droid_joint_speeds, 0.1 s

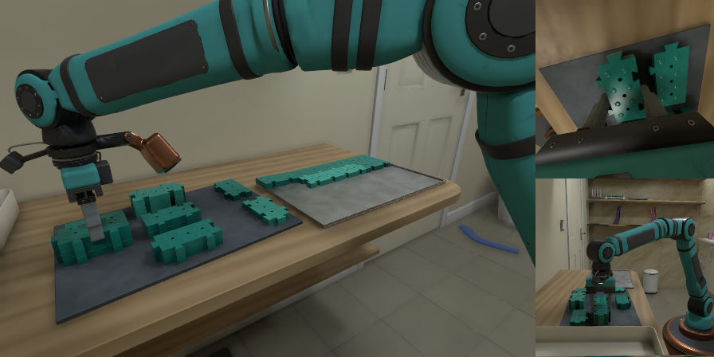R joints -37 26 77 0 77 127, 733 515 56, 0 0 -100, 100 2 0, 55. Camera 177 508 316, 77 -52 -36, -57 -82 -2

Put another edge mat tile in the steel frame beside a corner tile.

[0.00, -0.01, -0.04, 0.00, 0.05, 0.00, 0.58]
